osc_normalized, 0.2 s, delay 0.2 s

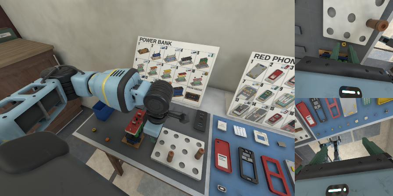R 371 -313 229, 0 0 -100, 0 -100 0, 110. L 429 126 40, 0 1 -100, -100 -7 0, 26. Base. Head 28 43. Camera 203 39 467, 64 34 -68, 47 -88 0

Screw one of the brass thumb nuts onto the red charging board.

[0.000, 0.000, 0.000, 0.000, 0.000, 0.000, -1.00, -0.001, 0.000, -0.056, 0.000, 0.000, 0.000, 0.53, 0.000, 0.000, 0.000, 0.000, 0.000]
